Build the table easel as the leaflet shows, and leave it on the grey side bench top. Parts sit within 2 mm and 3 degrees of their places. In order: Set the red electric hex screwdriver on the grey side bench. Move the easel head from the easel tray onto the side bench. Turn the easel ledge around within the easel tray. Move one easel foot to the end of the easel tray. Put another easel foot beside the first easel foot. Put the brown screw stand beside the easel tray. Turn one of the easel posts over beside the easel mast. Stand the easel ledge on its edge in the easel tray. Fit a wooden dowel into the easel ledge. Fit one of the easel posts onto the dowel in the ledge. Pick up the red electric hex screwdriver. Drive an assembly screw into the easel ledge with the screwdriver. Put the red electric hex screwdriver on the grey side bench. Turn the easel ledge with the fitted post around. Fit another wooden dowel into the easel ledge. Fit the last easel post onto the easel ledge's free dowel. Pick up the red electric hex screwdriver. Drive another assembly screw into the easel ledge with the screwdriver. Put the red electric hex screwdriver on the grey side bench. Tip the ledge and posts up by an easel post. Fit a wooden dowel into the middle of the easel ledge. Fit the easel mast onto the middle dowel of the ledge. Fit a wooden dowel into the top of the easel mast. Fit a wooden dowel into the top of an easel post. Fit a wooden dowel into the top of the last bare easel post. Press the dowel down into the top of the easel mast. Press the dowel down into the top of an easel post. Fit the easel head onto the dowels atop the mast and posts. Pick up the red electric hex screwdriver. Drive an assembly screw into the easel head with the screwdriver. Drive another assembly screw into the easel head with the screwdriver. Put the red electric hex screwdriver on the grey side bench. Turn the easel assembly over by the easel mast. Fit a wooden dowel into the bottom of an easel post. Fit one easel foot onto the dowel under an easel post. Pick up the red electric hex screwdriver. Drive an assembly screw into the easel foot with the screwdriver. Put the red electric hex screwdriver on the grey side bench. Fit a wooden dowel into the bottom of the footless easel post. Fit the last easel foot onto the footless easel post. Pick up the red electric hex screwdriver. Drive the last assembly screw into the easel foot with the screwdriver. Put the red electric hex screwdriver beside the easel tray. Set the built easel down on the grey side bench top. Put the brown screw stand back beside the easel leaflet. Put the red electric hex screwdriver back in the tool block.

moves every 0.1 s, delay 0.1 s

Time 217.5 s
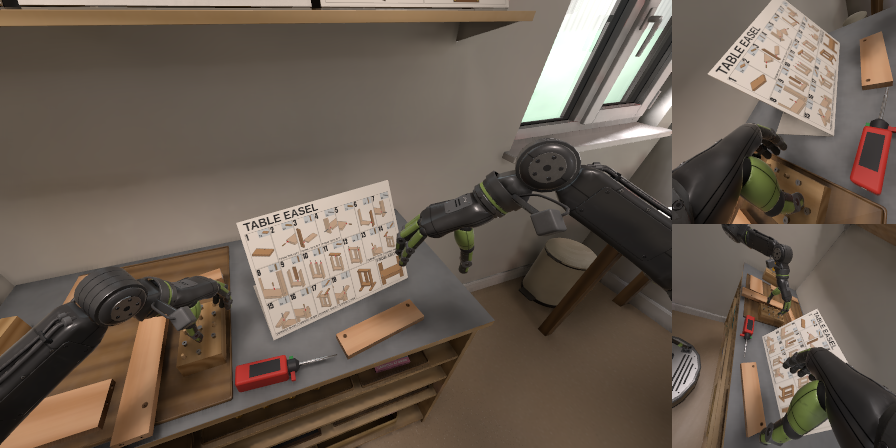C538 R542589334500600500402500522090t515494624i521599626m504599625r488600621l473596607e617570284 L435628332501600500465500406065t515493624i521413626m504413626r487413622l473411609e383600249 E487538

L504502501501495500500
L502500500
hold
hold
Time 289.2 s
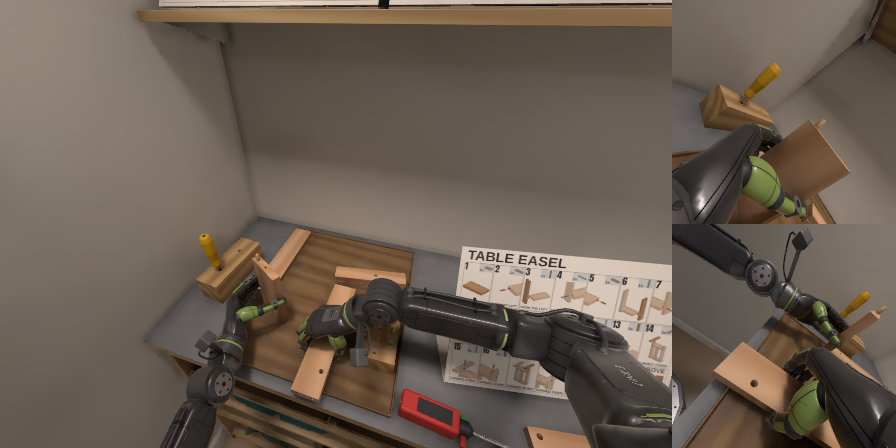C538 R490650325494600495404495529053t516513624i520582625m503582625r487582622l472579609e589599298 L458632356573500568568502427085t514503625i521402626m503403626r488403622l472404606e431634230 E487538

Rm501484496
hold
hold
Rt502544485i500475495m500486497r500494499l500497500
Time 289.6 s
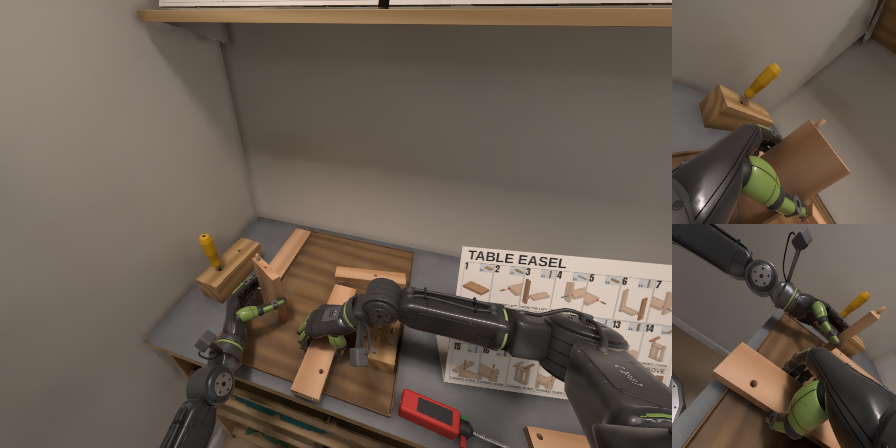C538 R490650325494600495404495529053t517513625i521582625m504582625r488581622l473579609e589599298 L458632356573500568568502427085t514503625i521402626m503403626r488403622l472404606e430634230 E487538

Rt500520497i500489499m500494499r500497500l500499500
Rt500499500i500501500m500501500r500501500l500501500
Rt500498500i500503500m500503500r500503500l500503500
Rt500496500i500505500m500505500r500505500l500503500
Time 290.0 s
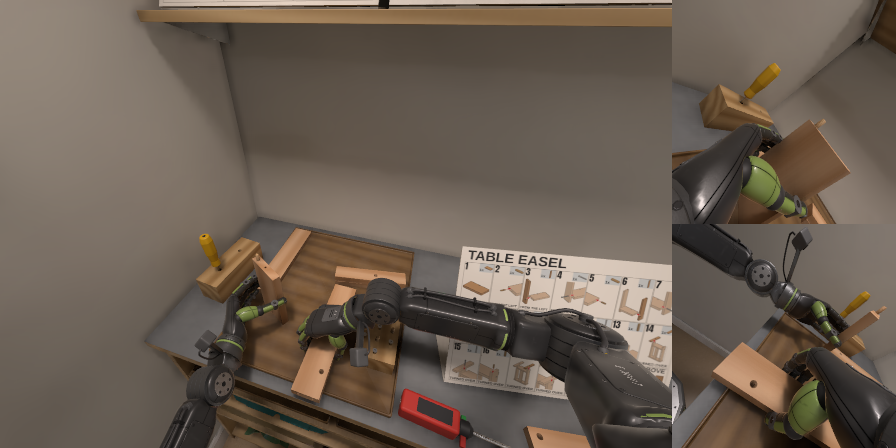C538 R490650325494600495404495529057t517511625i521583625m504583625r487582622l473580609e589599298 L458632356573500568568502427085t514503625i521402626m503403626r488403622l472404606e431634230 E487538

Rt499487499i500512500m500512500r500512500l500512500
Rt499490499i500509500m500508500r500507500l500508500
Rt499496500i500501500m500501500r500502500
Rt499502500i500496500l500501500
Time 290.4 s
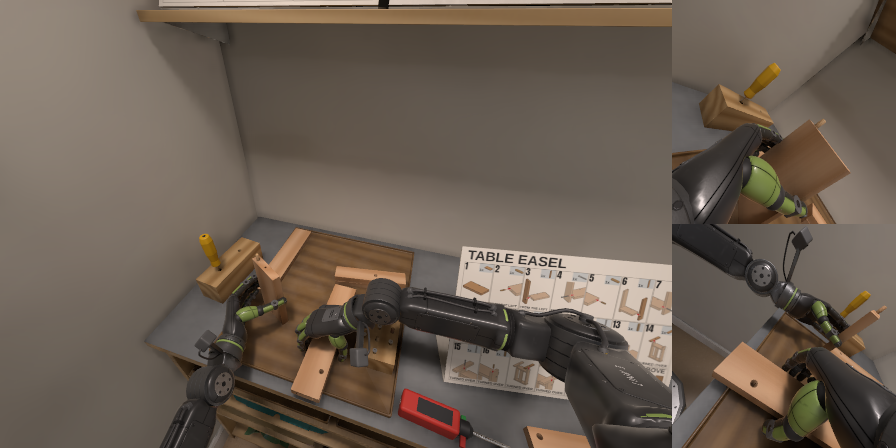C538 R490650325494600495404495529078t516500624i521594625m504593625r487592622l473589609e589599298 L458632356573500568568502427085t514503625i521402626m503403626r488403622l472404606e430634230 E487538

hold
Rt500502500
hold
hold
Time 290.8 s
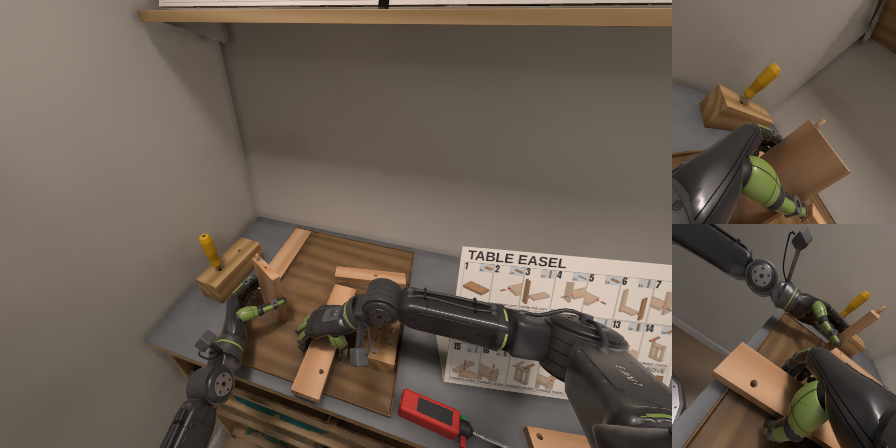C538 R490650325494600495404495529072t515503624i521590625m504590626r487591622l473590609e589599298 L458632356573500568568502427085t514503625i521402626m503403626r488403622l472404606e430634230 E487538

Rt500501500
hold
Lt500469501i500517503m501509500r500505501
hold
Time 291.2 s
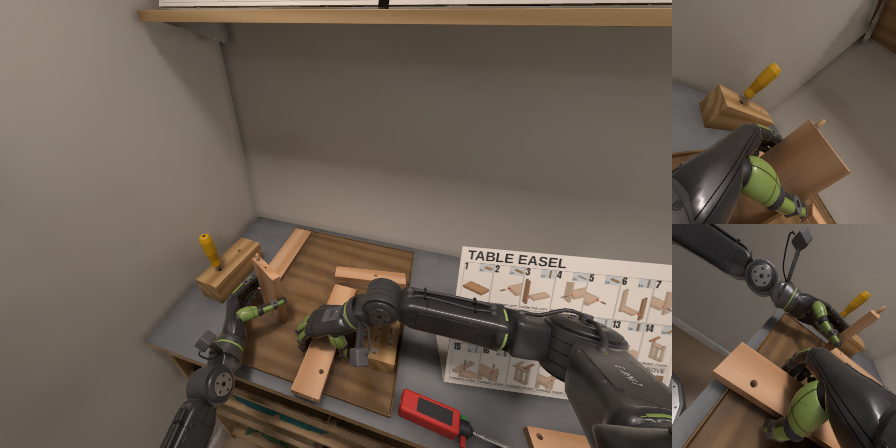C538 R490650325494600495404495529071t515504624i521590625m504590626r487591622l473590609e589599298 L458632356573500568568502427085t514503625i521402626m503403626r488403622l472404606e430634230 E487538

hold
Li500519502r500504500
hold
hold
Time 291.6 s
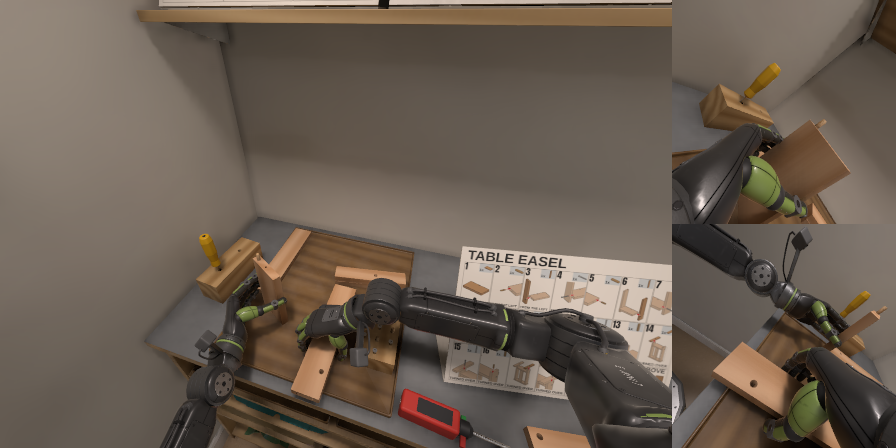C538 R490650325494600495404495529071t515504624i521590625m504590626r487591622l473590609e589599298 L458632356573500568568502427086t515503625i521402626m504403626r488402622l472404606e431634230 E487538

Lr500506501
hold
hold
hold
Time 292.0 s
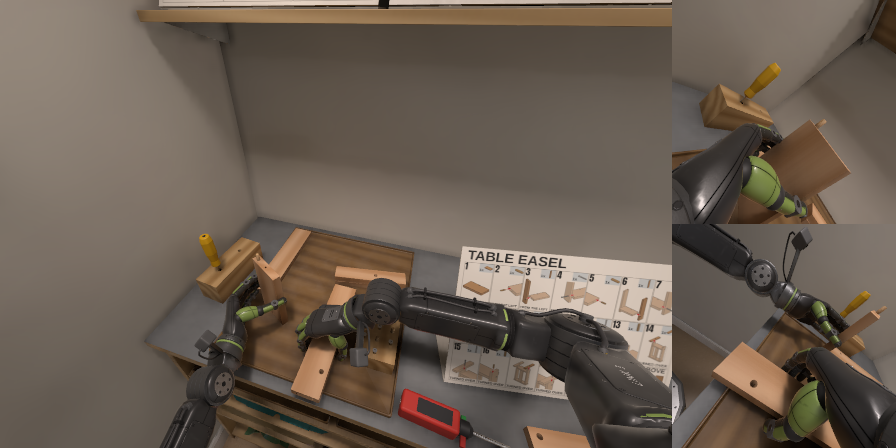C538 R490650325494600495404495529071t515504624i521590625m504590626r487591622l473590609e589599298 L458632356573500568568502427085t515503625i521402626m504403626r488403622l472404606e430634230 E487538

hold
hold
R499489499
R499478500
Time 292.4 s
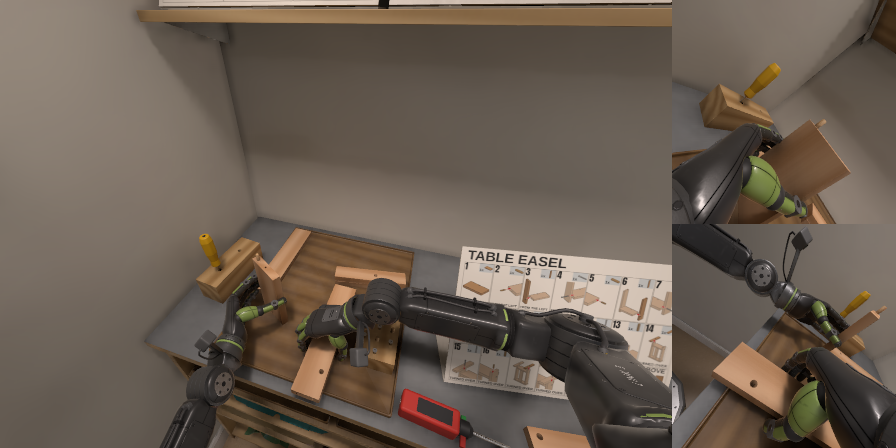C538 R490649325494600495404496529071t515504624i521590625m504590626r487591622l473590609e589599298 L458632355573500568568502427085t515503625i521402626m504403626r488403622l472404606e431634230 E487538

R499469501500501500500
R499464501500504499500
R499456503500507499500e499483512
R497451506500510499500e496481514
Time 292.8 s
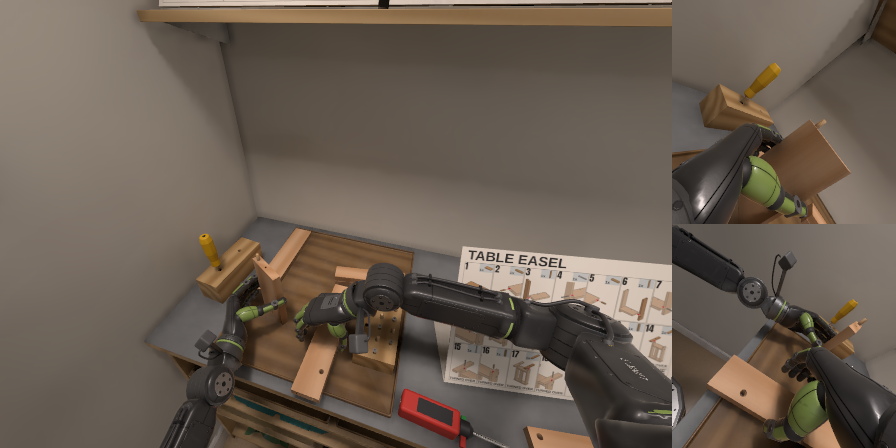C538 R490635326494600495406496533071t515504624i521590625m504590626r487591622l473590609e589593302 L458632355573500568568502427085t515503625i521402626m504403626r488403622l472404606e431635230 E487538

R492450510501512498500e487481518
R486451514501513498500
R477456519501514498500
R469462524501514498500 Lt501469501m499510500r501505501
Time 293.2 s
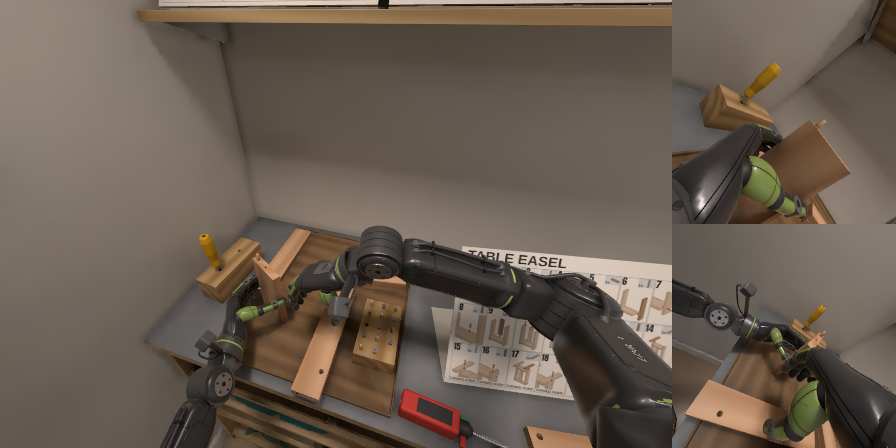C538 R486614332496600497413498550071t515504624i521590625m504590626r487591622l473590609e580585311 L458632356573500568568502427085t515503625i521402626m504403626r488403622l472404606e430634230 E487538

R465468527501513498500
R463471529501513498500
R462476529501512498500
R462482528502511499500
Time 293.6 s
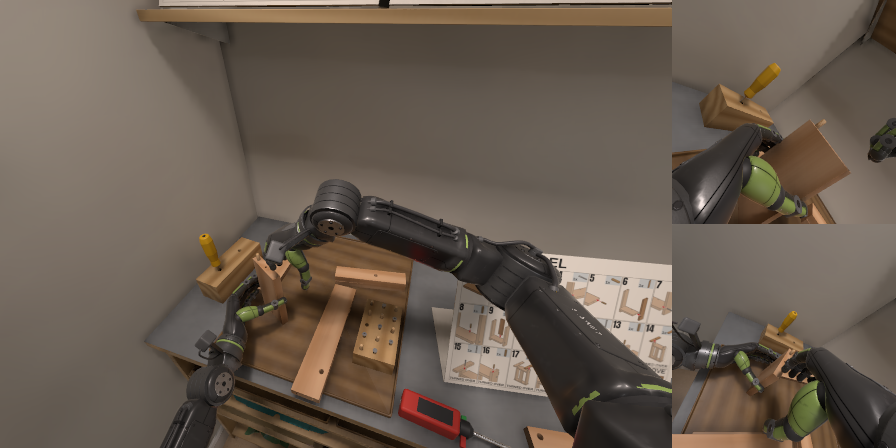C538 R471601344499600498425500566071t515504624i521590625m504590626r487591622l473590609e559577319 L458632355573500568568502427085t515503625i521402626m503403626r488403623l472404606e431634229 E487538

R466496525502509499500 Lr500504500
R472508520501505499500
R480513514501502500500
R487514509
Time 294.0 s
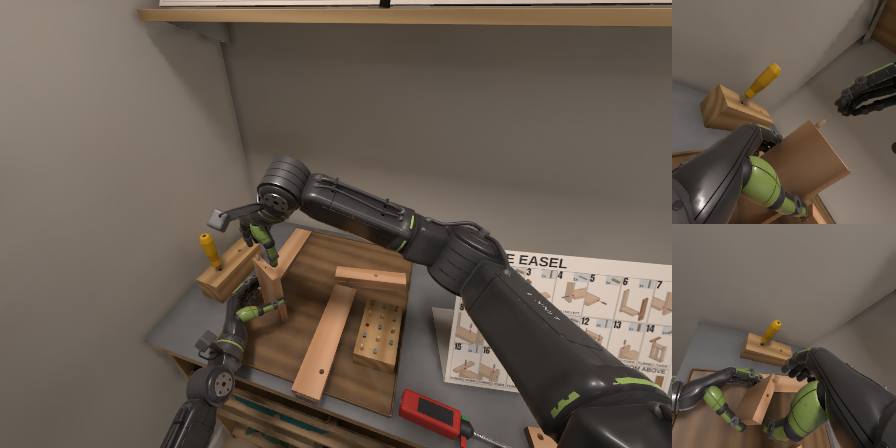C538 R457600354501600499433501574071t515504624i521590625m504590626r487591622l473590609e544575320 L459632355573500568568502427085t515503625i521402626m503403626r488402622l472404606e431634229 E487538

R493511505
R497505502
R499502500
hold
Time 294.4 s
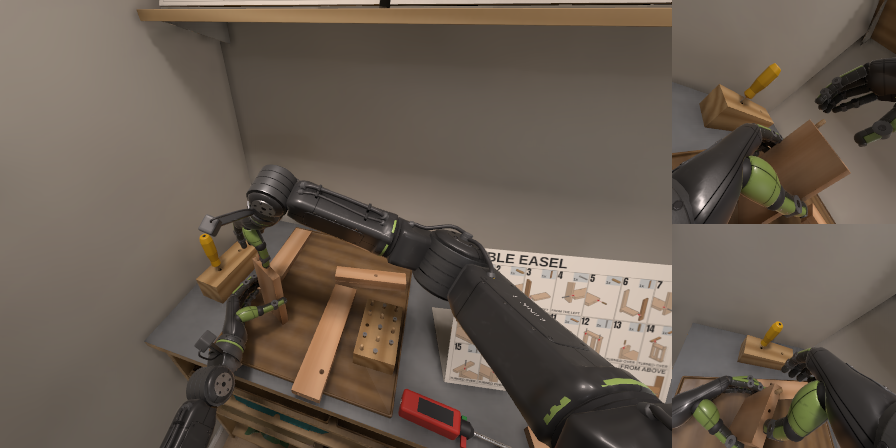C538 R454604357500600500433500574071t515504624i521590625m504590626r487591622l473590609e542576319 L459632355573500568568502427085t515503625i521402626m503403626r488402622l472404606e431634229 E487538

hold
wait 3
R502499499
hold
hold
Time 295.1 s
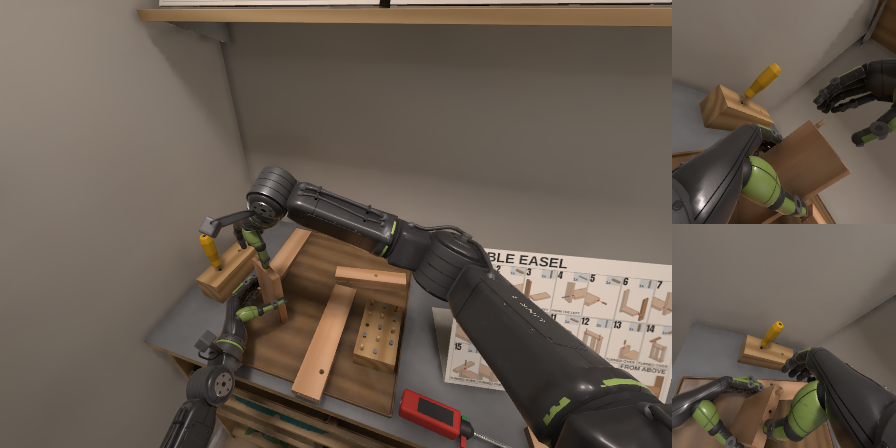C538 R454604357500600500433500574071t515504624i521590625m504590626r487591622l473590609e543576319 L459632355573500568568502427085t515503625i521402626m503403626r488402622l472404606e431634229 E487538

hold
Rt504503501i500503500
Rt531520500i501515497m500510500r500503500l499502499
Rt552545487i503533488m500531497r499517498l498504498
Rt548567468i505541479m501546490r497538489l493518491 Lt501469501i499518502m501509500r500505501
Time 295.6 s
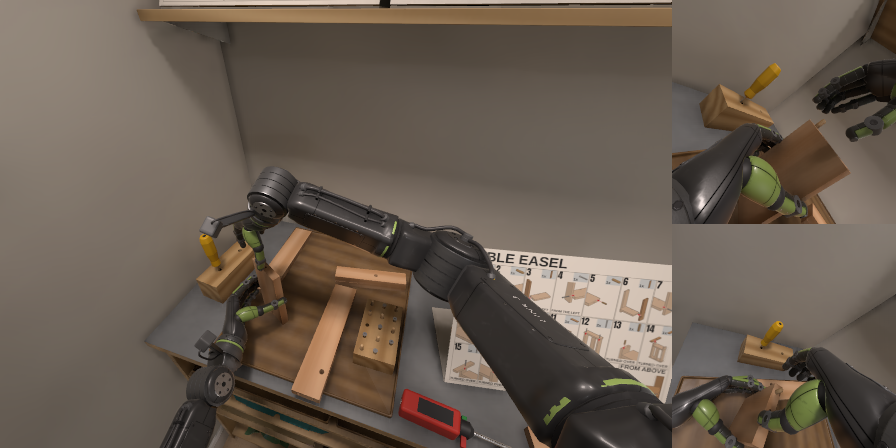C538 R454605357500600500433500574067t549524623i522607621m504604626r487597622l472590609e542576319 L459632355573500568568502427085t515503625i521402626m503403626r488402622l472404606e431634229 E487538

Rt515574455i504534478m501544482r496543481l489531479
Rt487557462i502516487m501530480r497532480l490528478
Rt480530481i501508492m500514487l494515486
Rt489508497i500497503m500504496l497507492
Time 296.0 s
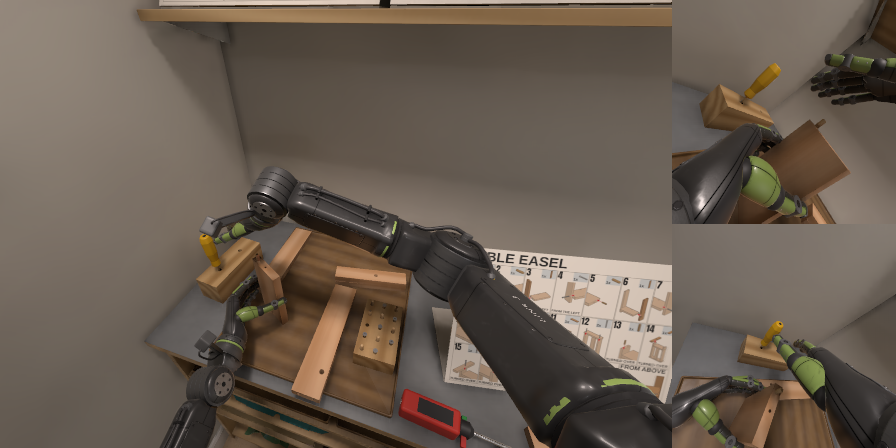C538 R454604357500600500433500574029t561601575i526640600m505651605r483642601l462619590e542576319 L459632355573500568568502427085t515503625i521402626m504403626r488402623l472404606e431634229 E487538

Rt498495507i499462519m500481513r500491507l499501499
Rt499483516i496416506m500424520r503445522l502478514
Rt490474521i495412463m501395482r506404496l511435512
Rt478471518i496448445m501420446r506413453l517421477
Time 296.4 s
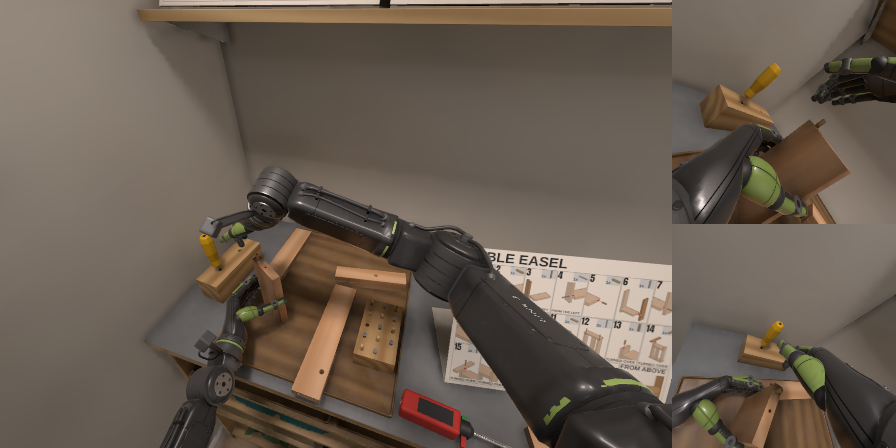C538 R454605357500600500433500574000t555586592i522554602m504571620r486581619l466590605e542576319 L459632355573500568568502427085t515503625i521402626m504403626r488402623l472404606e431634229 E487538

Rt481481510m501468448r504456442l512447451
Rt488490504i500500488r501492466l508484461
Rt496496501i500501497m500500493
Rt499497501m500501495r500501495l501501495
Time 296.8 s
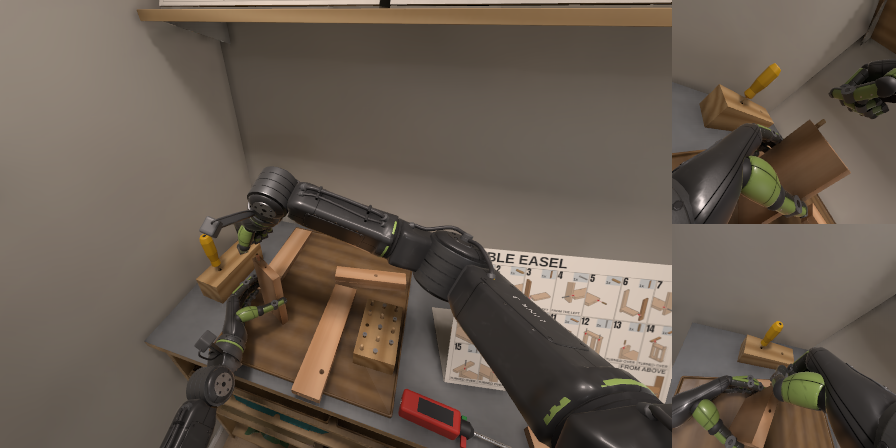C538 R454604357500600500433500574000t535567602i521542565m505539568r490537562l478536558e543576319 L459632355573500568568502427085t515503625i521402626m504403626r488402623l472404606e431634229 E487538

R500504499t499498500i500500499m500501496l500501496
R499512497
R498518497
R499518498e501507498
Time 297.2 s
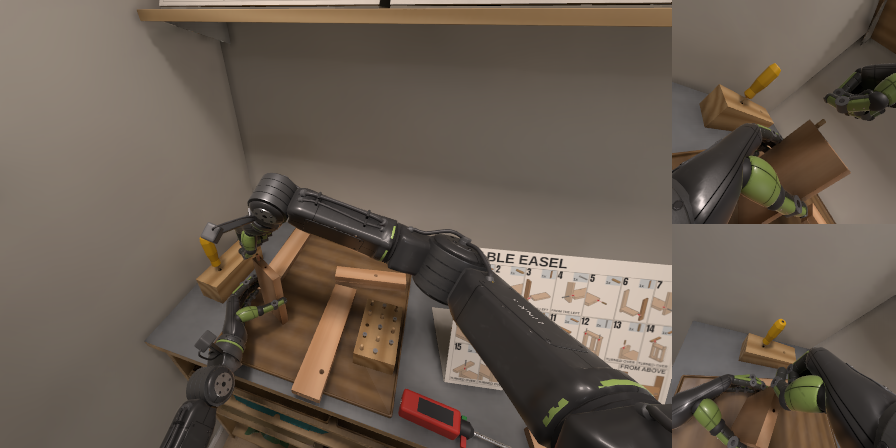C538 R453609356500600500433500574000t535565602i521542564m505540564r490538559l478537554e542579318 L459632355573500568568502427085t515503625i521402626m504403626r488402623l472404606e431634229 E487538

R500514498
R501508499
R501504499
hold
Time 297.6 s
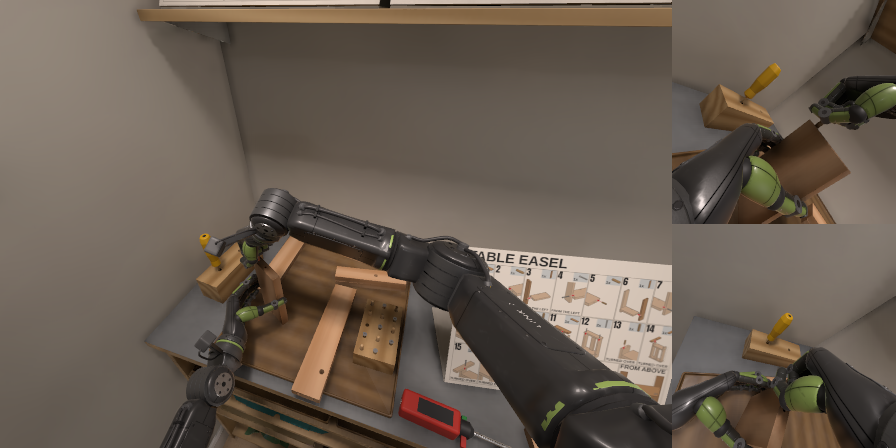C538 R453614356500600500433500574000t535565602i521542564m505540564r490538559l478537554e543580318 L459632355573500568568502427085t515503625i521402626m504403626r488402623l472404606e431634229 E487538

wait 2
R501499499
R501501499
R501502499
R501502499
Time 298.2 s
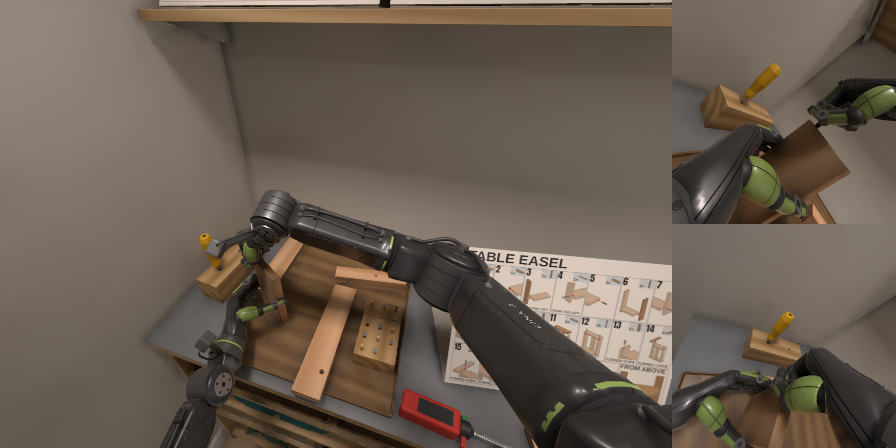C538 R453615356500600500433500574000t535565602i521542564m505540564r490538559l478537554e543581318 L459632355573500568568502427085t515503625i521402626m504403626r488402623l472404606e431634229 E487538

R501503499
R501504499
R501499499500500500500
hold
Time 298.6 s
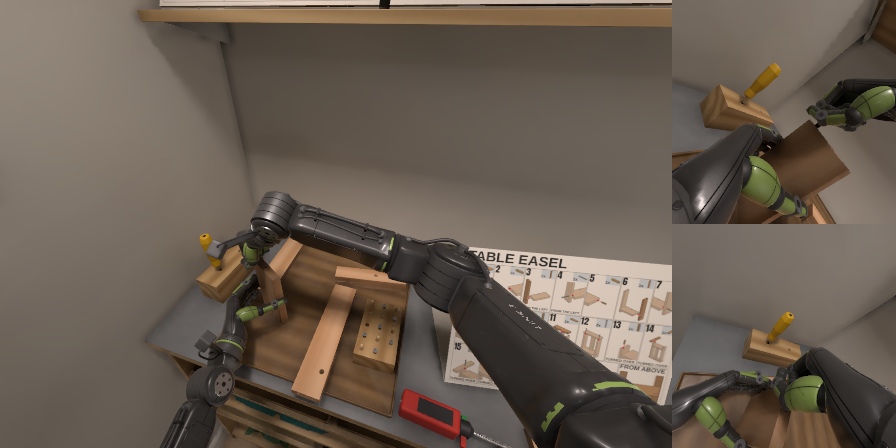C538 R453615356500600500433500574000t535565602i521542564m505540564r490538559l478537554e543581318 L458632355573500568568502427085t515503625i521402626m504403626r488402623l472404606e431634230 E487538

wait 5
R501500499
R501502498
R501503498
R502505498
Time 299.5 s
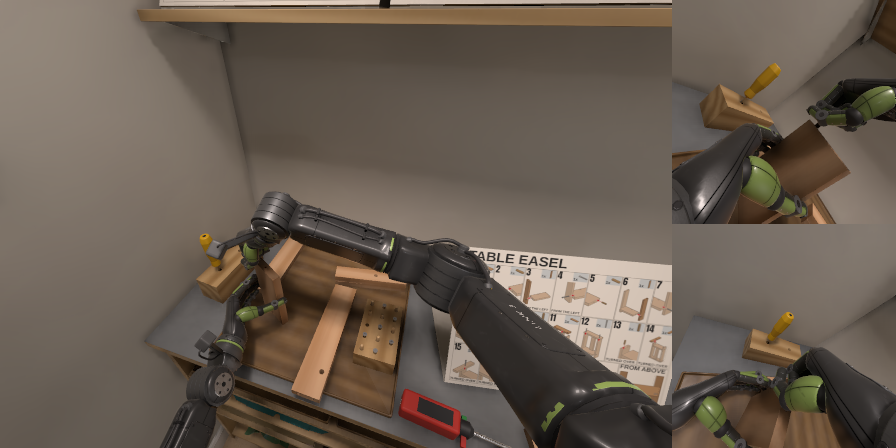C538 R453615356499600501433499574000t535565602i521542564m505540564r490538559l478537554e543581318 L458632355573500568568502427085t515503625i521402626m504403626r488402623l472404606e431634229 E487538

R502506498
R502508498
R503509498
R503510497m500500501
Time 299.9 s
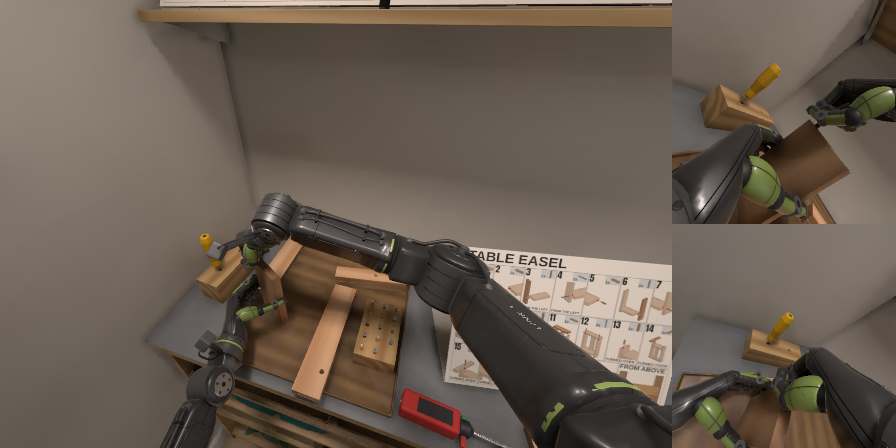C538 R453615356499600502433498574000t535565602i521542564m505540563r490538559l478537554e543582318 L458632356573500568568502427085t515503625i521402626m504403626r488402623l472404606e431634230 E487538

R503512497 Lt502469501m499510500r501504500
R503513497m500499502
R504515497
R504516497
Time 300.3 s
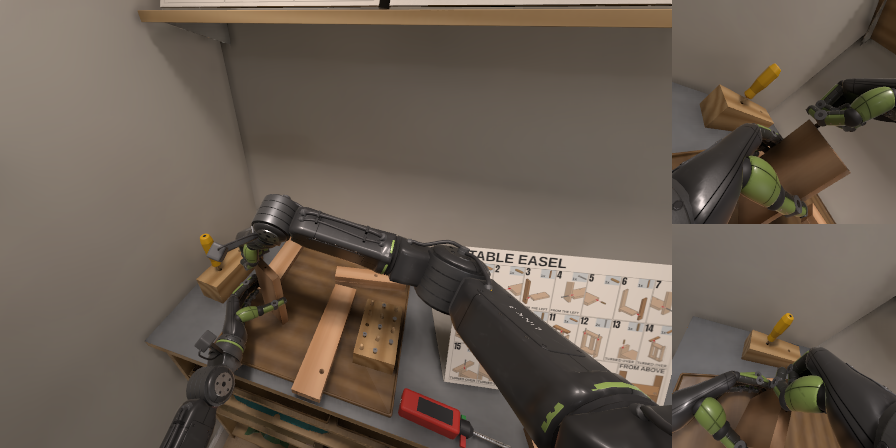C538 R453615357498600502432497574000t535565602i521542564m505540563r490538559l478537554e543582318 L458632356573500568568502427085t515503625i521402626m503403626r488402622l472404606e431634230 E487538

R501499500500500500500 Lr500505501
R501499500498501499500
hold
Rm500501500
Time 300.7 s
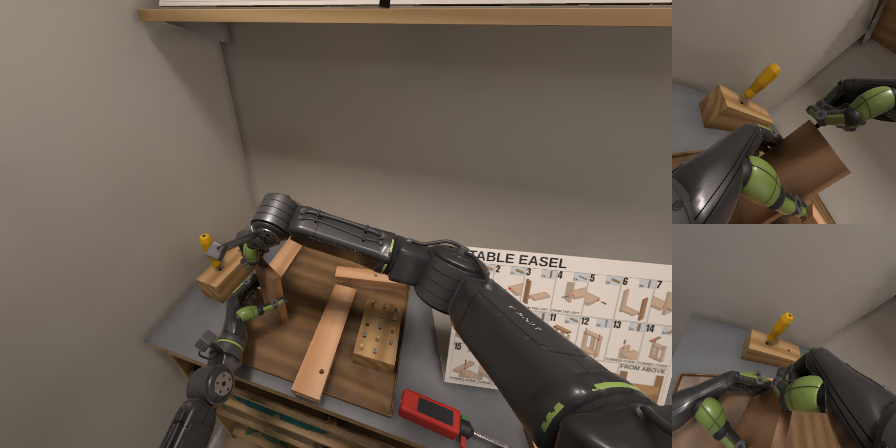C538 R453615356499600501433499574000t535565602i521542564m505539565r490538559l478537554e543582318 L459632355573500568568502427085t515503625i521402626m503403626r488403622l472404606e431634229 E487538

hold
Rm500501499
hold
R502500498499500499500
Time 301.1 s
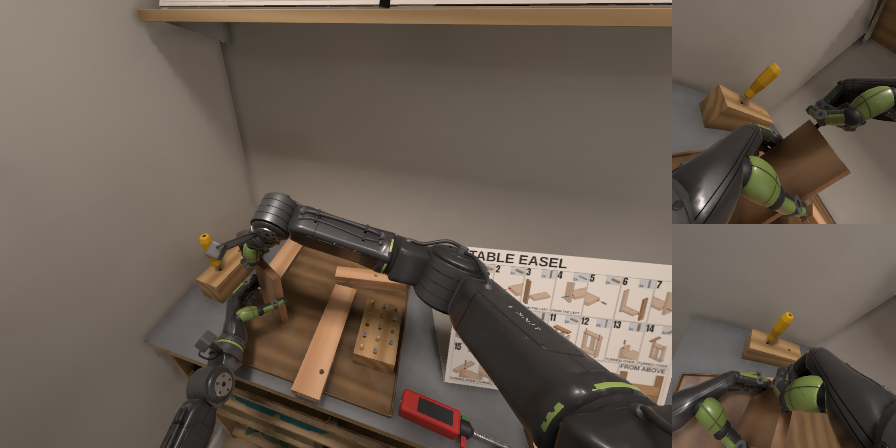C538 R453615356499600501433499574000t535565602i521542564m505541564r490538559l478537554e543582318 L459632355573500568568502427085t515503625i521402626m503403626r488403622l472404606e431634229 E487538

R502502498
R502503498
R502504498
R502506499m500499501
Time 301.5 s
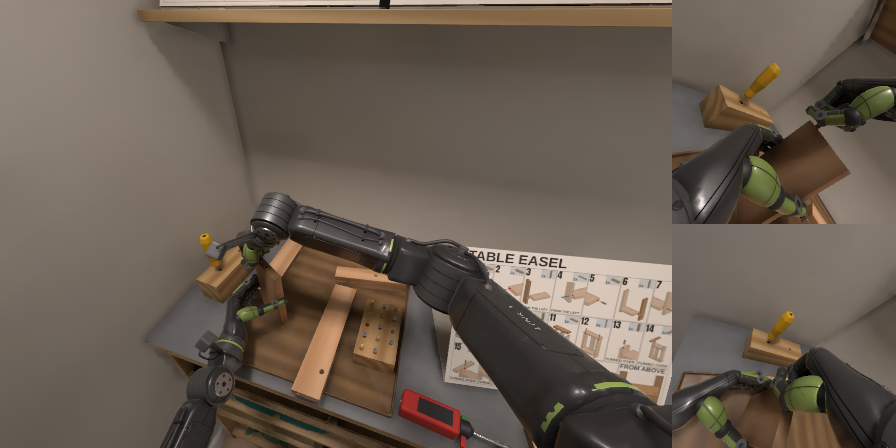C538 R453615356500600501433499574000t535565602i521542564m505541563r490538559l478537554e543582318 L459632355573500568568503427085t515503625i521402626m503403626r488403623l472404606e431634230 E487538

R502507499 Lt500469501r500504500
R503508499
R503506499
R503506499
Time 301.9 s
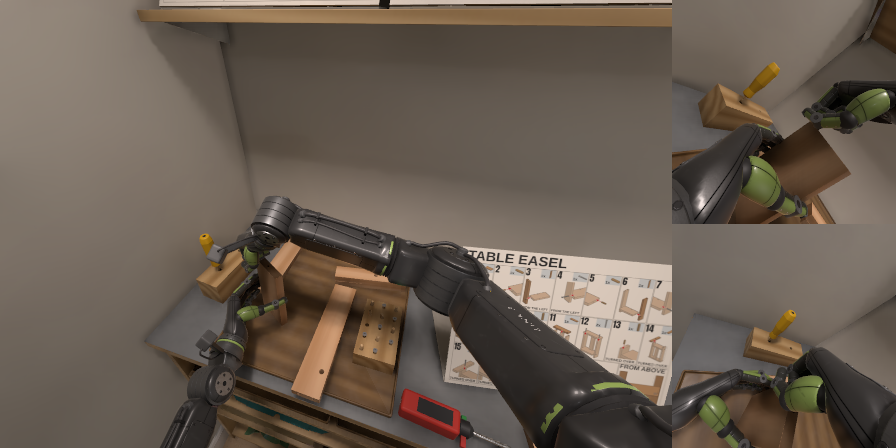C538 R453617356500600501433499574000t535565602i521542564m505540564r490538559l478537554e543583318 L459632356573500568568502427085t515503625i521403626m503403626r488403622l472404606e431634230 E487538

R502507499
R503509499 Lm501509500r501505501
R503510498
R504511498
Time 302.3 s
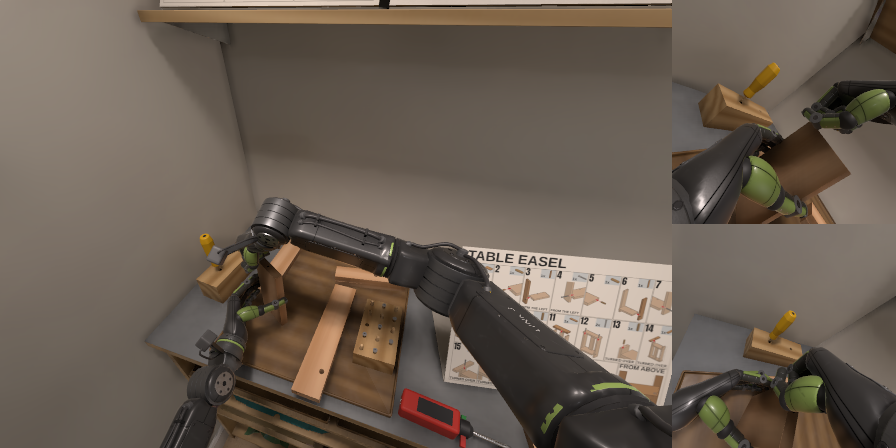C538 R453617356499600502433498574000t535565602i521542564m505540564r490538558l478537554e543583318 L459632356573500568568502427085t515503625i521402626m503403626r488403622l472404606e431634230 E487538

R504513499
R505514499
R505515498m500501501
R505517498
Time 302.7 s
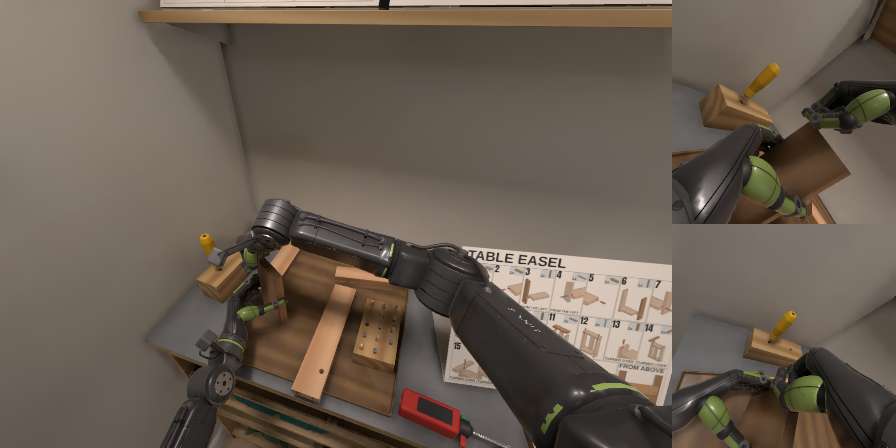C538 R453617356499600503433497574000t535565602i521542564m505540563r490538558l478537554e543583318 L459632356573500568568502427085t515503625i521402626m504403626r488403622l472404606e431634231 E487538

R506518498
R506519497
R506520497r499500500
R506520497m501499502
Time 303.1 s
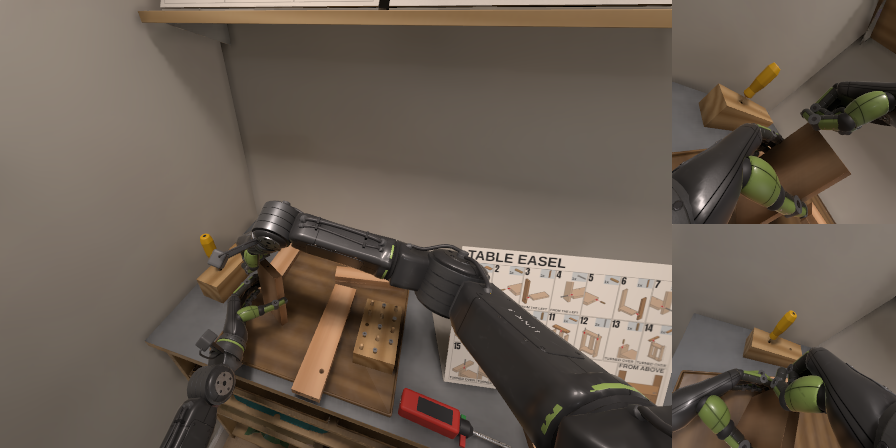C538 R453618356499600503432497574000t535565602i521542564m505541563r490538559l478537554e544584318 L459632356573500568568502427085t515503625i521403626m504403626r488403622l472404606e431634231 E487538

R506521497
R507522497
R507523497
hold
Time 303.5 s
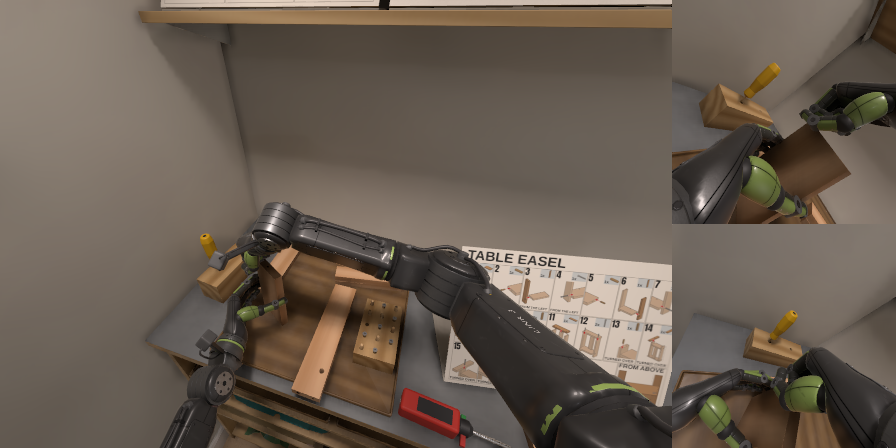C538 R453618356499600504432496574000t535565602i521542564m505540564r490538559l478537554e544584318 L459632356573500568568502427085t515503625i521403626m504403626r488403622l472404606e431634231 E487538

Rr499499500
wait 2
R507523497
hold
R507524497
R507525498 Lt501469501r499504500
R507526498m500499501r500499499
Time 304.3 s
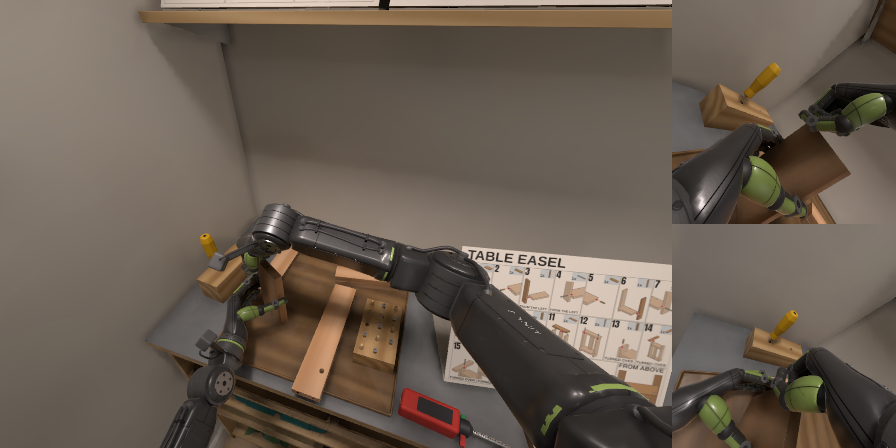C538 R453618356499600504432496573000t535565602i521542564m505540564r490538559l478537554e544584318 L459632356573500568568502427085t515503625i521402626m504403626r488403622l472404606e431634231 E487538

R507526497
R508527497 Lr500505501
R508528497
R508528497
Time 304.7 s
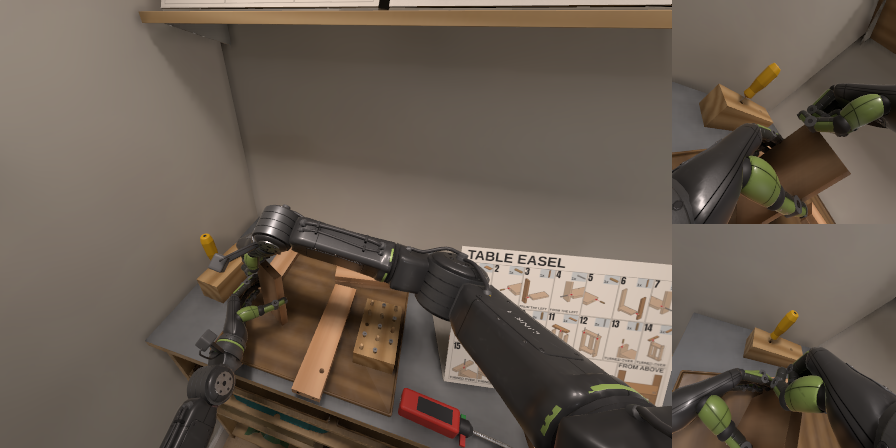C538 R452619356498600505432496573000t535565602i521542564m505540563r490537558l478537554e544585318 L459632356573500568568502427085t515503625i521402626m503403626r487403622l472404606e431634231 E487538

R508528497m501500502r499500500
R508529497
R508530498
hold
hold
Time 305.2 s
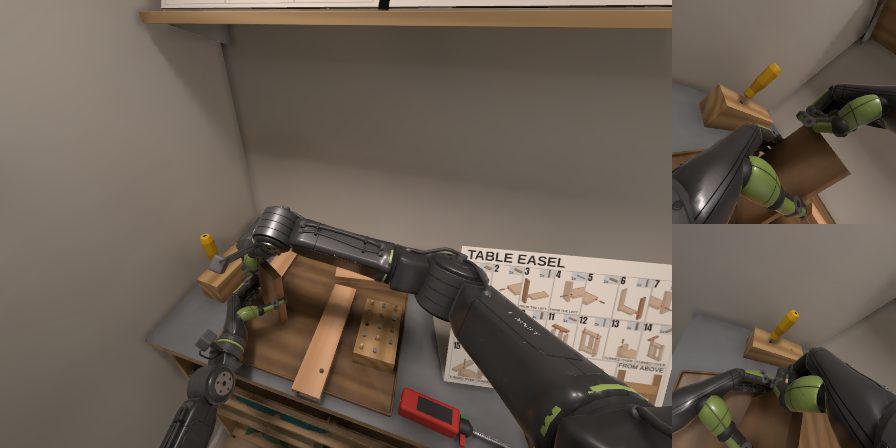C538 R452619357498600505432495573000t535565602i521542564m505540563r490538558l478537554e543585318 L459632356573500568568502427085t515503625i521402626m503403626r487403622l472404606e430634231 E487538

R500500501500500500500m500500503 L500500501
hold
hold
R502501499m500501499
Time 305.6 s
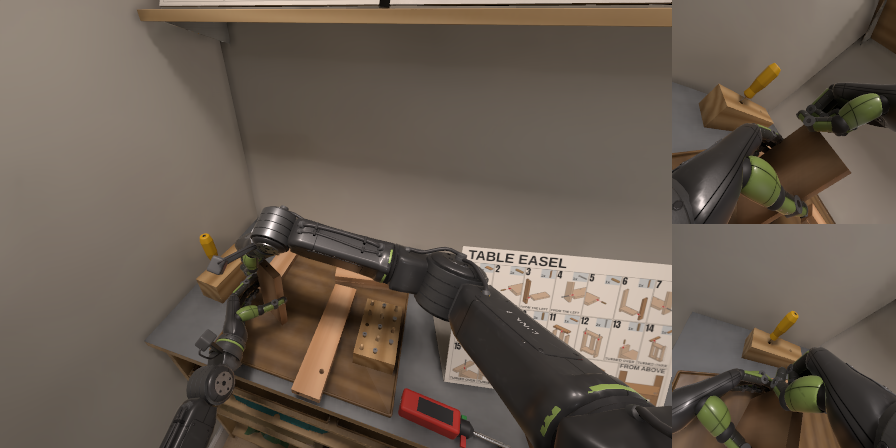C538 R452619356499600506432495573000t535565602i521542564m505540565r490537558l478537554e543585317 L459632356573500568568502427085t516503625i521402626m504403626r487403623l472404606e431634230 E487538

hold
Rr500500501
R501497500498500500500
R501488500497501499500m500500499
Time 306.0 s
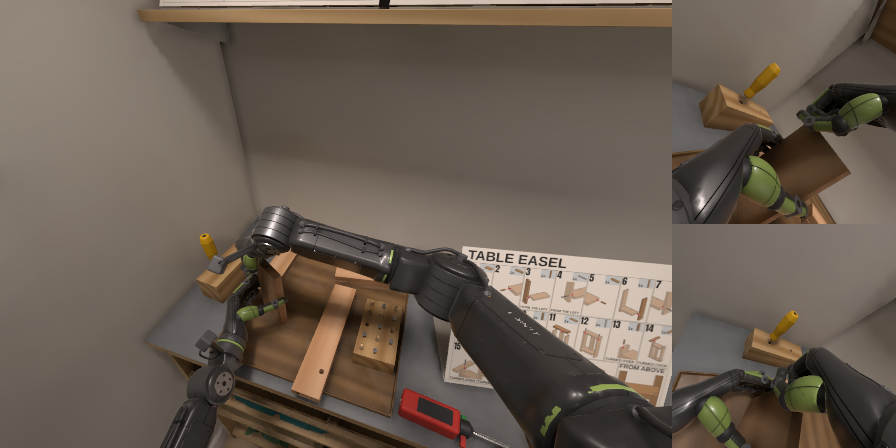C538 R452619356499600505432496573000t535565602i521542564m505541564r490537559l478537554e544585317 L459632356573500568568502427085t515503625i521403626m504403626r487403623l472404606e431634230 E487538

R500480500497501499500
R500478500497500500500
R500482500497500500500
R500488500
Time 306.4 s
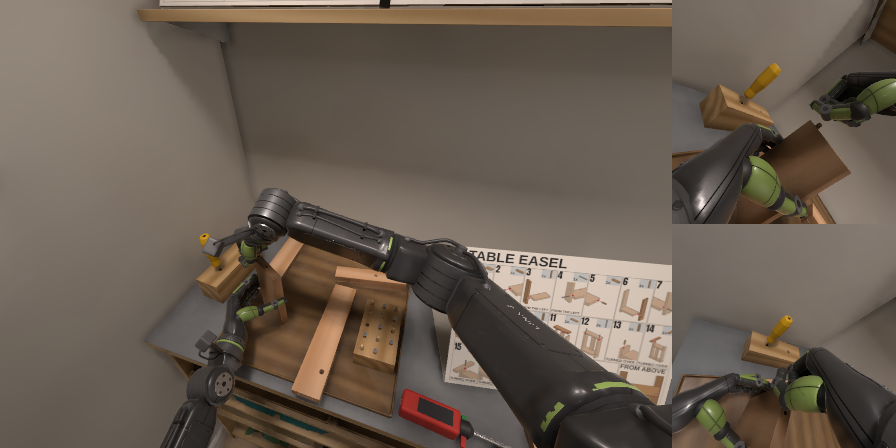C538 R452611356500600500433500574000t535565602i521542564m505541564r490537559l478537554e542580318 L459632355573500568568502427085t515503625i521402626m504403626r487403623l472404606e431634230 E487538

R500493499499500500500
R501496499 Lt499469501r501504500
hold
hold
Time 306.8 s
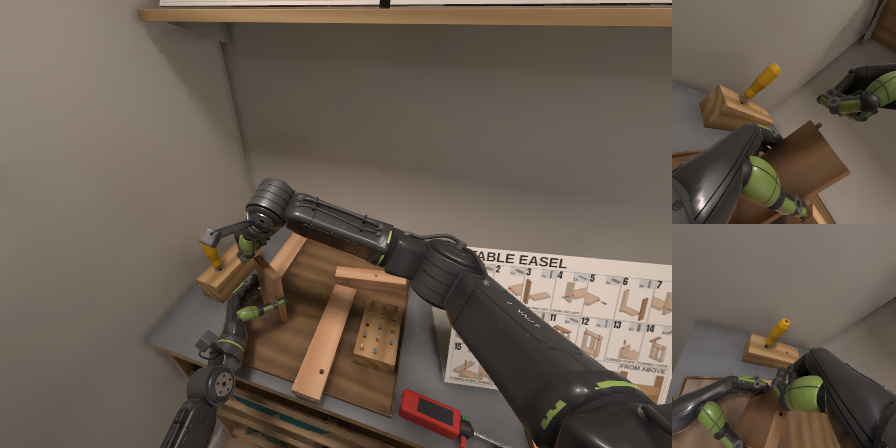C538 R452609356500600499433501574000t535565602i521542564m505541564r490537559l478537554e541579318 L459632355573500568568502427085t515503625i521402626m504403626r488403622l472404606e431634230 E487538

hold
R506499491500498500500
R512498482500496500500
R519499474500493501500
R525502469499490502500e534509498
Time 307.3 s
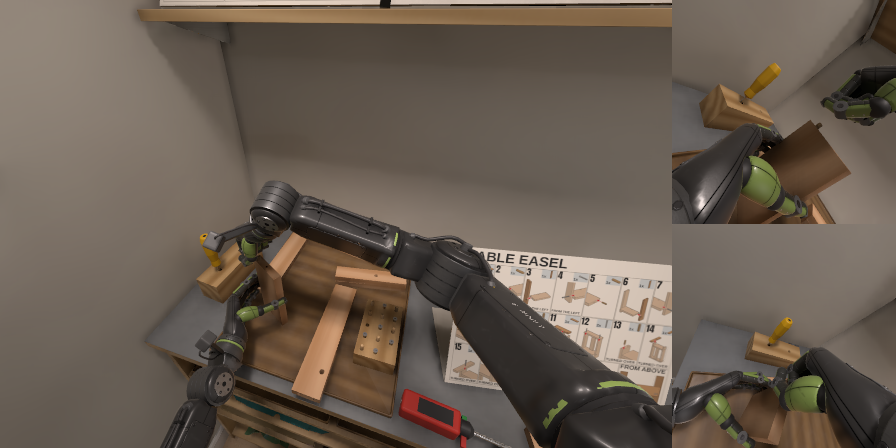C538 R456609351499600499430500571000t535565602i521542564m505541564r490537559l478537554e548582318 L459632355573500568568502427085t515503625i521402626m504403626r488403622l472404606e431634230 E487538

R530509467499488502500
R534516467499486502500
R535525471499485502500
R534530477499486501500
